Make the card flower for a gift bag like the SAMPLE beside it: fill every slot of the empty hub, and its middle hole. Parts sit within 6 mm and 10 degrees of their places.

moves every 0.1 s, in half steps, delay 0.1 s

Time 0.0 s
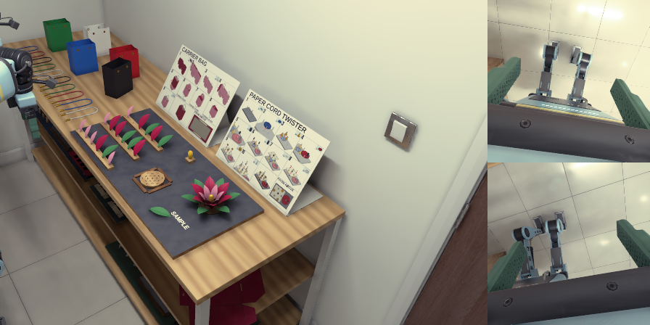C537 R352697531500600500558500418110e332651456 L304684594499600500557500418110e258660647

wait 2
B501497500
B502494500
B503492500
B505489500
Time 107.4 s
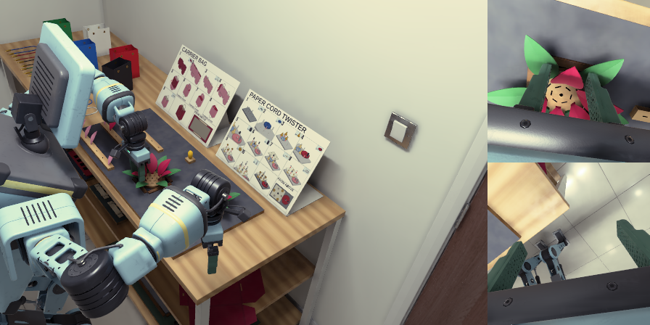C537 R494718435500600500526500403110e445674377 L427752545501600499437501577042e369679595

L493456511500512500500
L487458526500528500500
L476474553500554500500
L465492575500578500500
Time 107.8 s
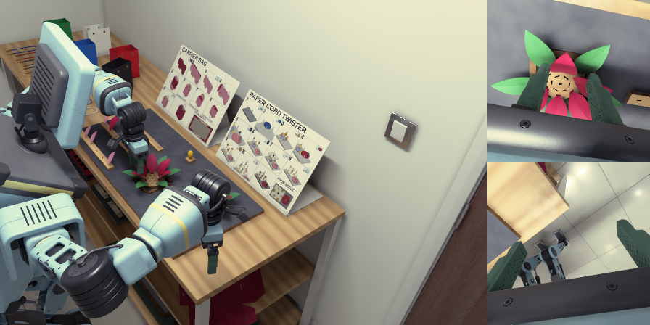C537 R494718435500600500526500403110e445674377 L426744548501600499445501583045e365676597

L460502587501590502500
L458502588503594500500
L460500587502596499500
L459500585500594500500
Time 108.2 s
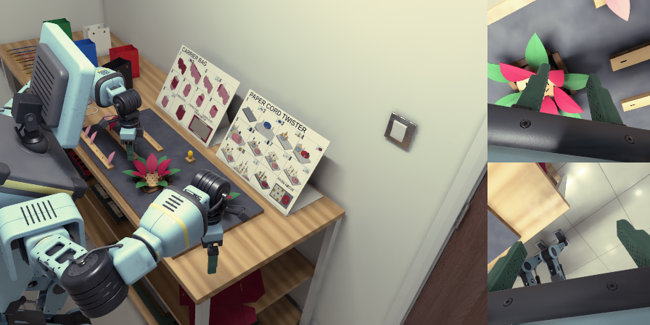C537 R494718435500600500526500403110e445674377 L418743566500600499504501600045e352683607

L460500587501592502500e435526528
L461500586503592500500e435522522
L461500586502592499500e437522518
L462500583502592499500
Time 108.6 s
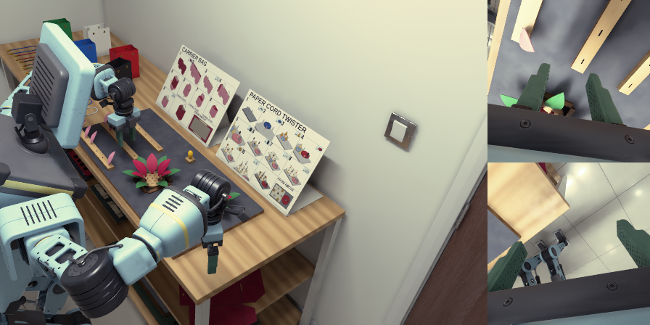C537 R494718435500600500526500403110e445675377 L409743584500600499566501575045e337690614

L462500583503590500500
L462502583501588502500
L463500582500588500500e453516505
L463500582502590499500e456512503
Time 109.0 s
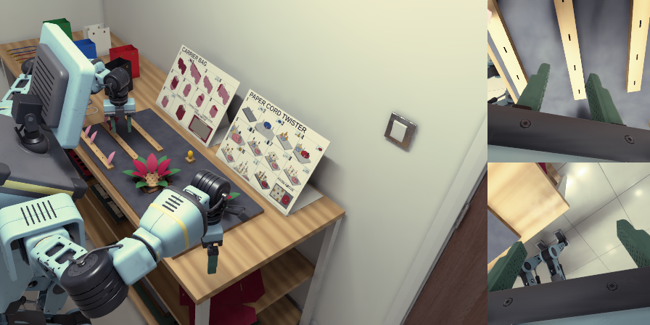C537 R494718435500600500526500403110e445675377 L401743602500600500598500518045e325696616

L463500582502588499500e460514502
L462500580503588500500e464514501
L465504575503582500500e469512500
L469510567502572499500
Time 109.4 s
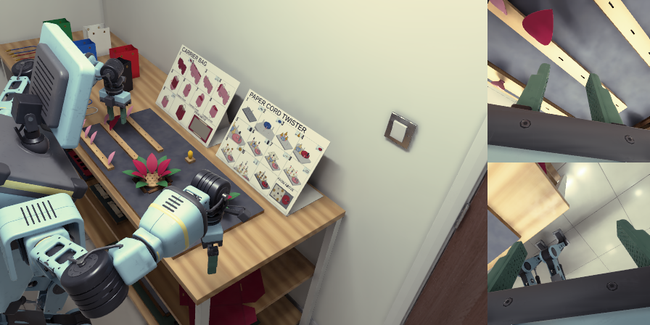C537 R494718435500600500526500403110e445674377 L393743620500600500589500455045e316698617

L476516550500556500500
L487518529501532502500
L496516511501514502500
hold
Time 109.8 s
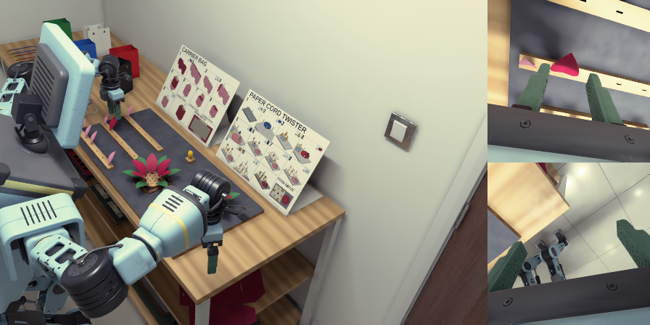C537 R494718435500600500526500403110e445674377 L387746630500600500564500423045e312701617

hold
hold
L500510500500498500500
L498518501
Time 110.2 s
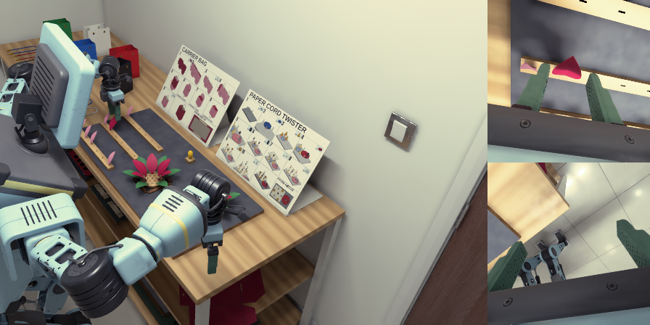C537 R494718435500600500526500403110e445674377 L387747631500600500563500422045e312701617

L498522501
L500520500500500500496
L500514500
L501510502
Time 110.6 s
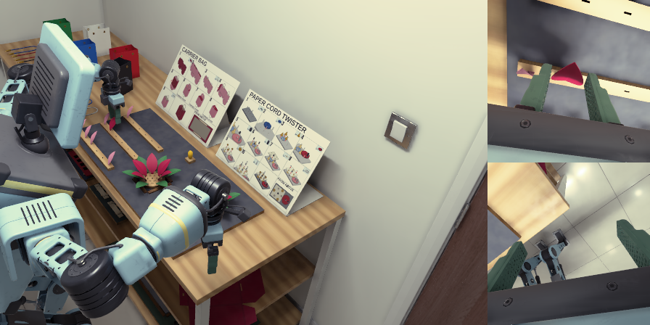C537 R494718435500600500526500403110e445674377 L387751631500600500563500423041e311703617

hold
hold
hold
L500500500500500500497
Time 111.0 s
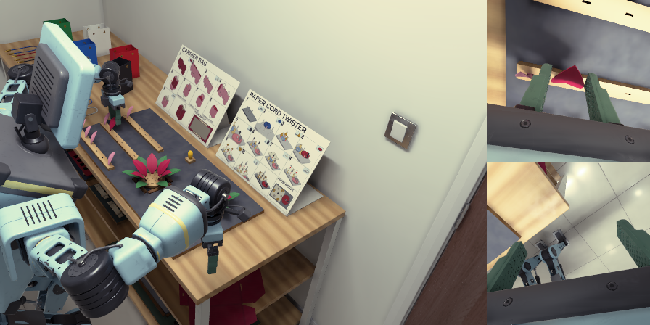C537 R494718435500600500526500403110e445674377 L387752631500600500563500423041e311703617

hold
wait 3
L500498500
L500494500
L500486500
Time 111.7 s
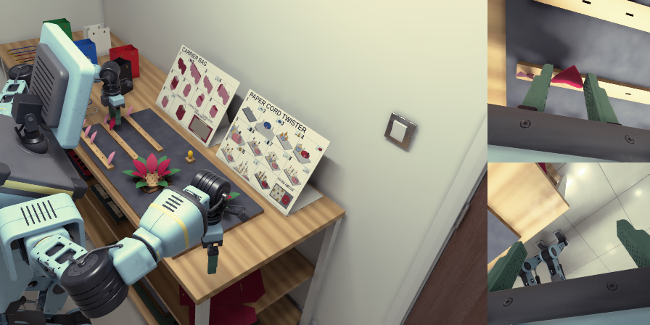C537 R494718435500600500526500403110e445674377 L387752631500600500563500423039e311703617

L499476498
L499468498
L500472500
L500486500
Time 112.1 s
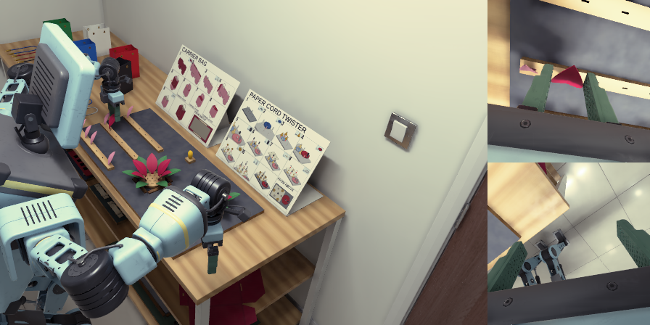C537 R494718435500600500526500403110e445674377 L387747631500600500563500423038e312702617

hold
L500500500
hold
L503490495500492500500
L509472485500480500500
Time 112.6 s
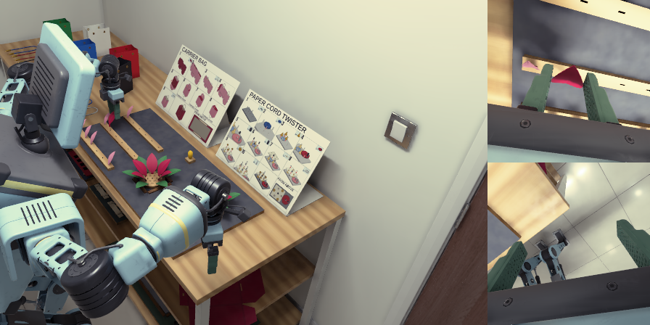C537 R494718435500600500526500403110e445674377 L387745631500600500563500423038e312701617

L517454468500458500500e516472497
L529442448500432500500
L537450434500416500500
L540476432500410500500
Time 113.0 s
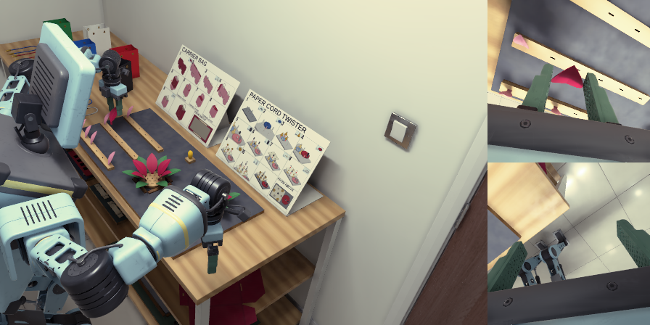C537 R494718435500600500526500403110e445674377 L391737624500600500584500445038e315697616

L540494432500408500500
L540500432498406501500e542476494
L540500432498406501500
L540500432500406500500
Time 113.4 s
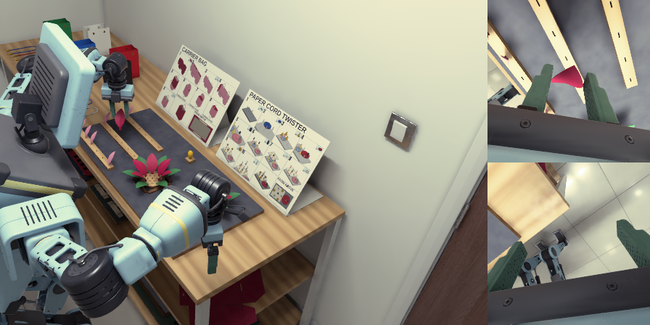C537 R494718435500600500526500403110e445674377 L400734610499600501600501510038e324692616

L540500429500406500500
L540500429498404501500e548476486
L541500427497404500500e550472482
L541498427497402500500e550470480
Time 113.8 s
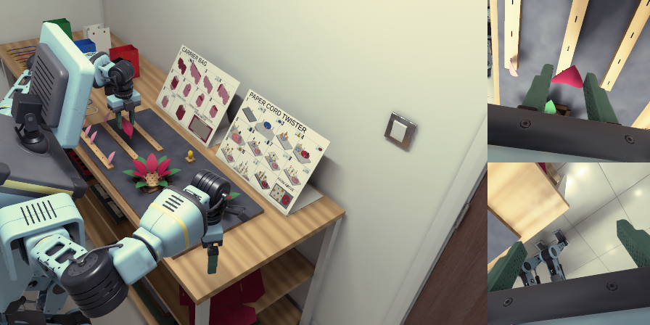C537 R494718435500600500526500403110e445674377 L408734594498600500570501571038e334688613

L541500427498400501500
L543500426498400501500
L543500423498400501500
L545498425499400498500e553468464
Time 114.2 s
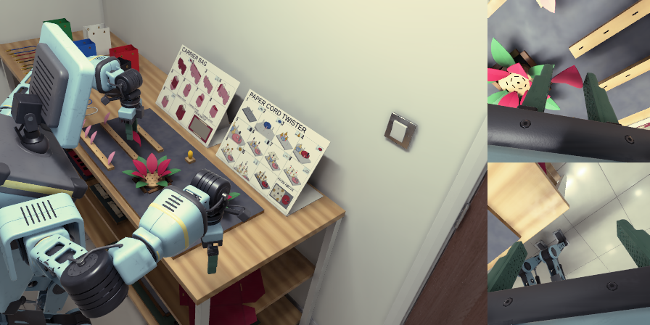C537 R494718435500600500526500403110e445674377 L417734579498600498505502600038e346682608

L545500425499398498500e550462460
L543500423499396498500
L545506422497394500500
L546516421497394500500
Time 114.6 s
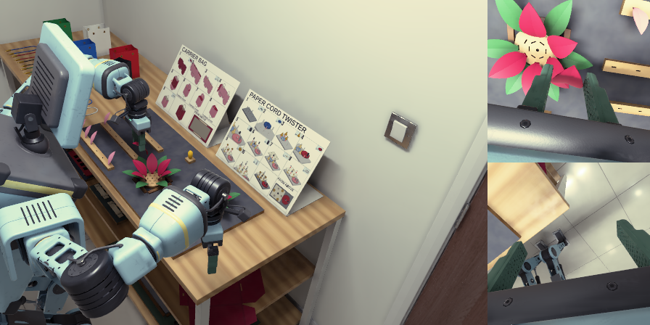C537 R494718435500600500526500403110e445674377 L427733562500600497436502576038e358674600

L545532425497396500500
L543550429499402498500e556484442
L536554442499420498500e550496451
L524542460500446500500e539518476
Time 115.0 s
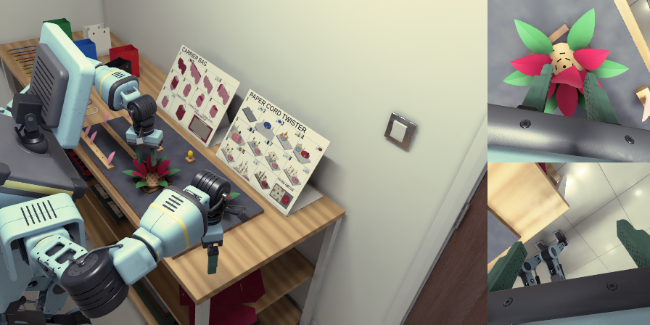C537 R494718435500600500526500403110e445674377 L436740546503600498401503511038e370670588

L512526480499468498500e522522495
hold
hold
L500498500
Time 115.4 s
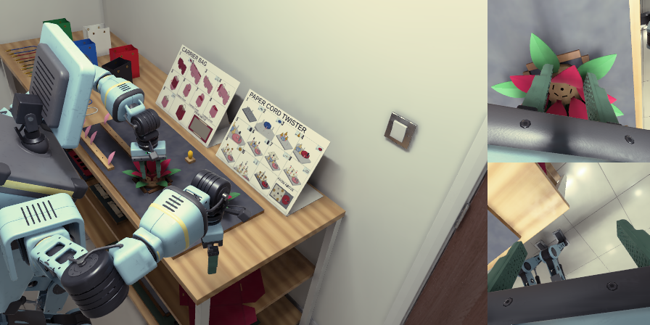C537 R494718435500600500526500403110e445674377 L440747540504600498401503484038e376673585

hold
hold
hold
L498506504
L498510507
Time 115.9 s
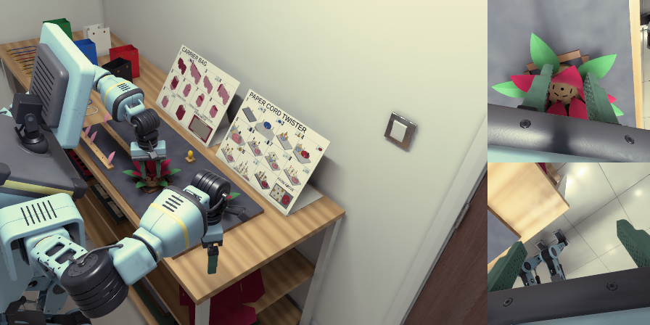C537 R494718435500600500526500403110e445674377 L440747540504600498401504484038e376673585

L499512506
L500510503
L500508500
L502508499
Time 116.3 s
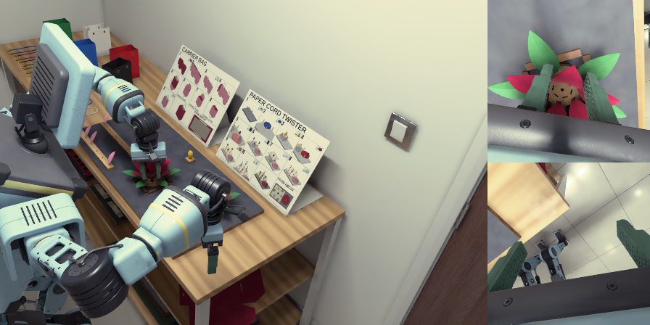C537 R494718435500600500526500403110e445674377 L439749541504600498401504484038e376674586

L502508499
L502506499
L500504500
L498506501
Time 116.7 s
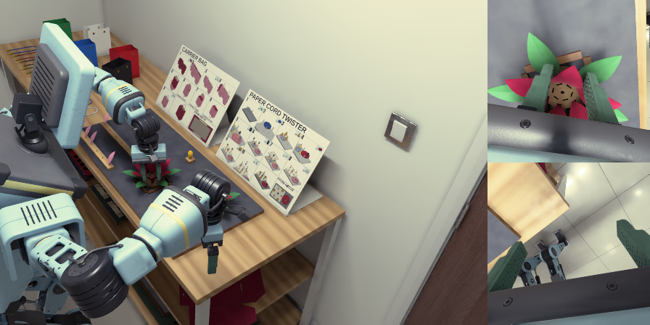C537 R494718435500600500526500403110e445674377 L440750541504600498401504484038e376675586

hold
hold
hold
L500502500
L500506500
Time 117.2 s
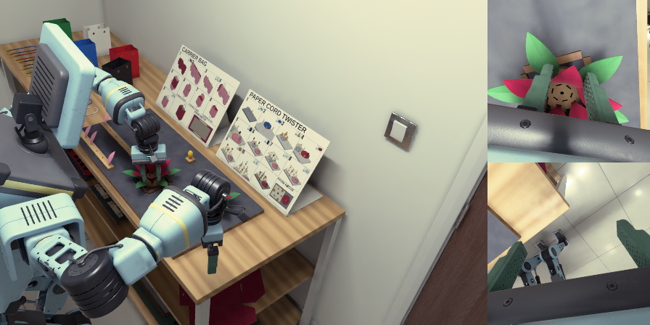C537 R494718435500600500526500403110e445674377 L439751541504600498401504484038e376675586

L500506500
L502504499500500500504
hold
hold
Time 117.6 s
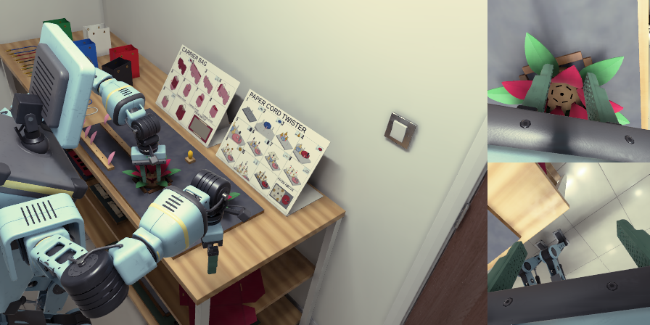C537 R494718435500600500526500403110e445674377 L440752541504600498401504484041e377676586

hold
L500496500
L500480500
L498464501500502500484
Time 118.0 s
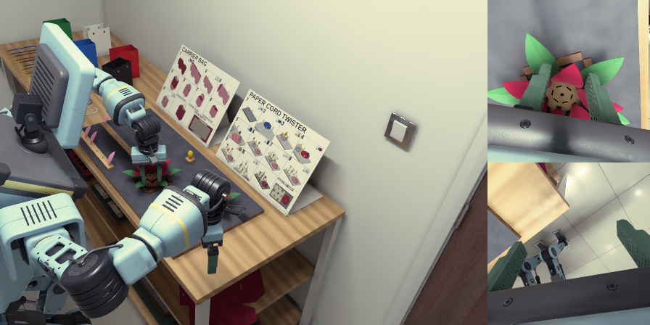C537 R494718435500600500526500403110e445674377 L440751541504600498401504484042e377676586

L494462502498512501500
L489468506498528501500
L479480512496556501500
L470492520493580501500
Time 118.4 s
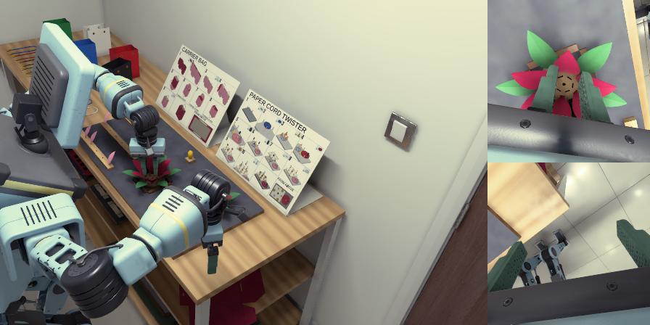C537 R494718435500600500526500403110e445674377 L438744542503600497400503499026e374674587

L462500523491598505500
L461502524492606506500e481530534
L459502526494610508500
L457500527495612509500
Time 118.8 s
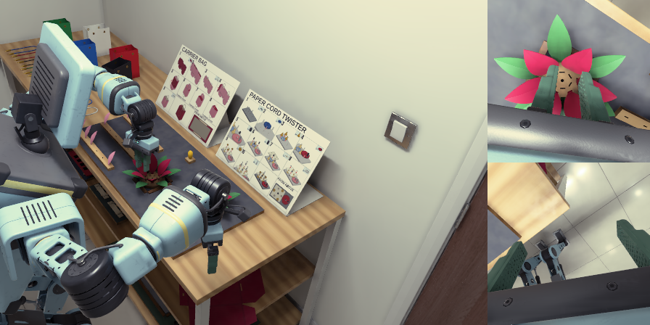C537 R494718435500600500526500403110e445674377 L430743547495599491425502566026e369680595

L456500531496612511500
L457500533498610510500
L458500531500610510500e494508508
L460500533503612510500e491504508
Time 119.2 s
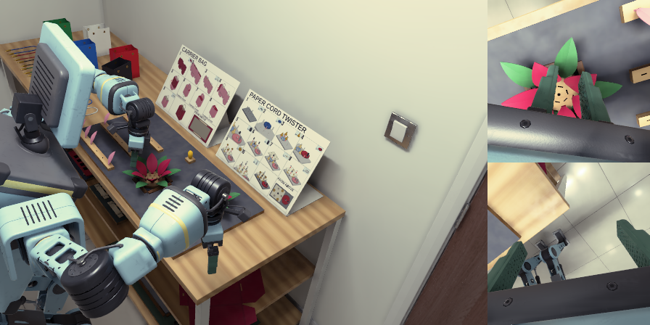C537 R494718435500600500526500403110e445674377 L421743554482598498497502600026e367686599

L461500534506610511500e489504509
L462500536508610509500e483500511
L464500535509610508500
L465500533509610508500
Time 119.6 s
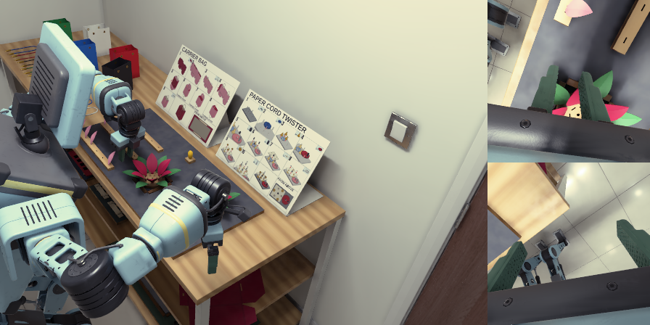C537 R494718435500600500526500403110e445674377 L412743561482597518571500571026e365686601

L468500534509610505500
L470500532510610502500e443500528
L471500531511610501500
L473500527512610498500
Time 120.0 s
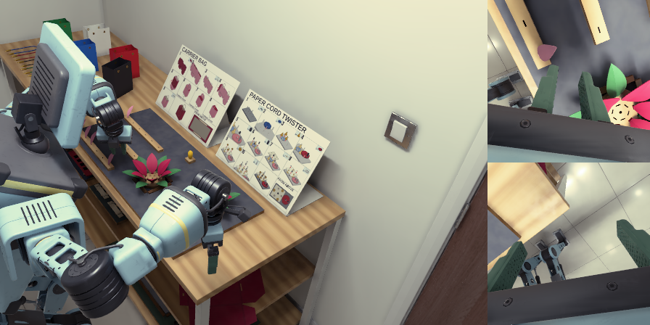C537 R494718435500600500526500403110e445674377 L406743568501594533600500496026e355687607

L475506523510604497500
L478514521509592495500e403532533
L483518514505568496500e418524520
L488518507503542497500
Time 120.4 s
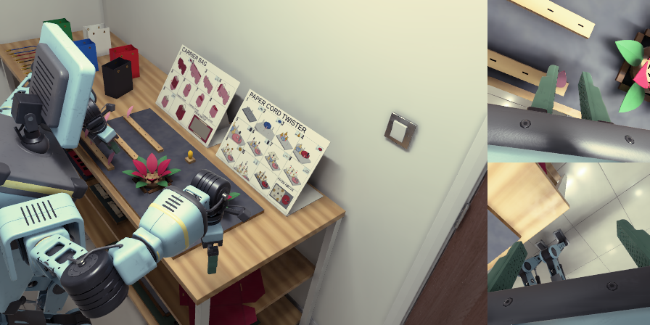C537 R494718435500600500526500403110e445674377 L400745573528592529573500431026e336692614

L495510504502520499500
hold
hold
hold
L502508499
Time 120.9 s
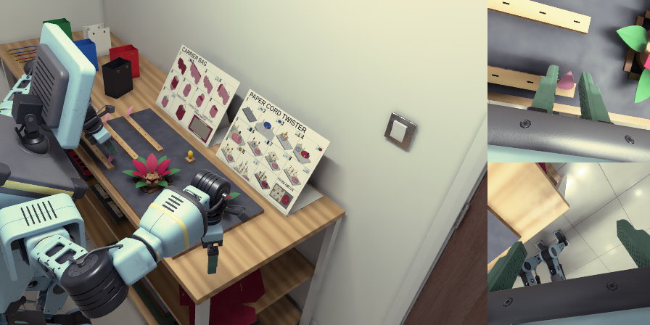C537 R494718435500600500526500403110e445675377 L399747573532591525563499422026e329695616

L502516499
L502518499
L499516498500498500496
L500512500
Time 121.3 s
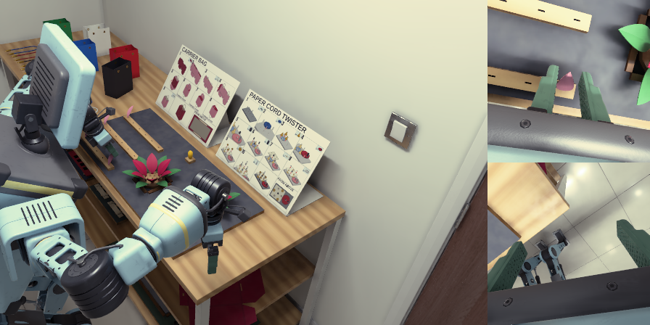C537 R494718435500600500526500403110e445675377 L400749573532591525563500422026e329696616

L500508500
hold
hold
hold
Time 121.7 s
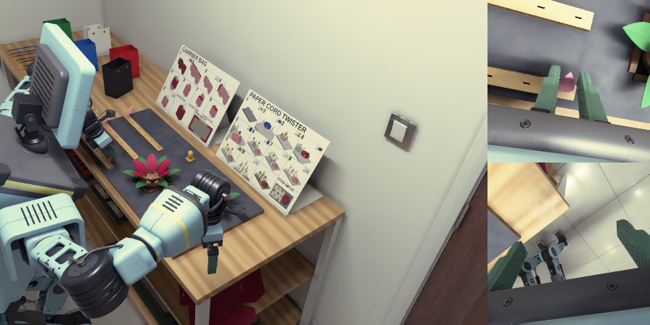C537 R494718435500600500526500403110e445675377 L400751573532591526564500423022e330697616

hold
hold
L500500500500500500497
hold
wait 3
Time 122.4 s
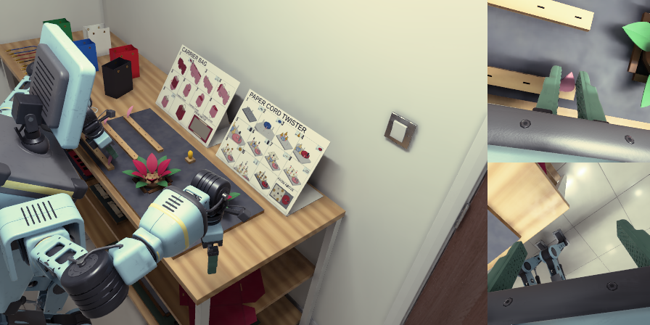C537 R494718435500600500526500403110e445675377 L400751573532591526564500423020e330697616

L500498500
L500494500
L500486500
L500478500
L500468500
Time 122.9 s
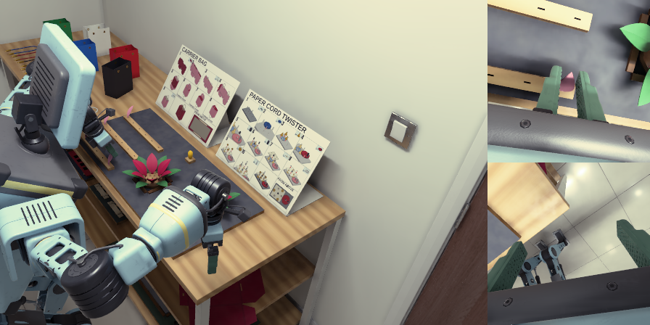C537 R494718435500600500526500403110e445675377 L400749573532591526564500423020e330697616

L500472500
L500486500
hold
hold
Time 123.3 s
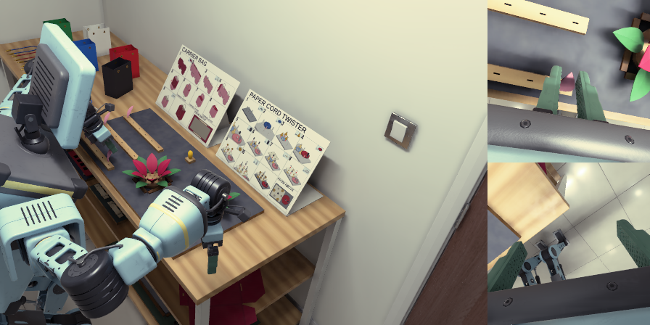C537 R494718435500600500526500403110e445675377 L400745573532591526564500423020e329694616

L518478493500506500500
L541454484502514499500
L581434470502526496500e559460480
L612432457502536496500e581460473
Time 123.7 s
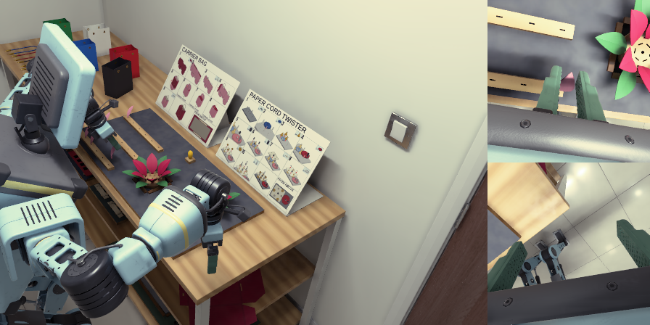C537 R494718435500600500526500403110e445675377 L406738571534591524558500419020e333692615

L636466448502544493500e598484469
L642514446501546492500e601514469
L629552452501542492500
L603570462499534493500
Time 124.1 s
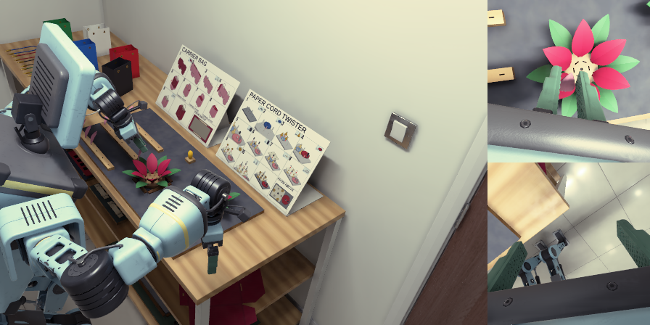C537 R494718435500600500526500403110e445674377 L434735560544589512530498405020e352688609

L565562475499522496500
L531542488500510497500
L510520497
hold
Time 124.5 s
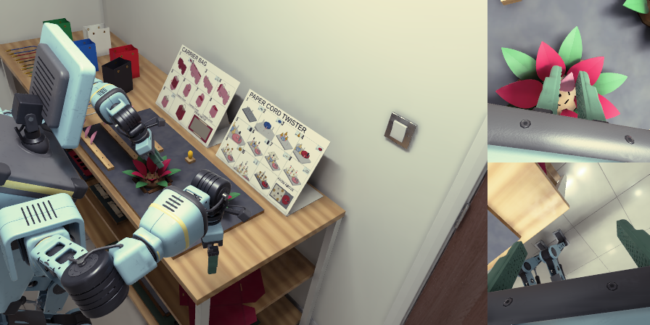C537 R494718435500600500526500403110e445674377 L446745555547588506517498401020e363696605

hold
hold
L499506498
L499510498
L499512498
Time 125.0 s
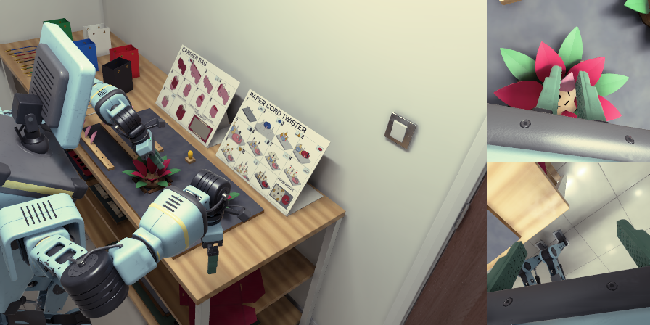C537 R494718435500600500526500403110e445674377 L446746555548588506517498401020e363697605

L500510500
L503508500
L504506502
L504506502
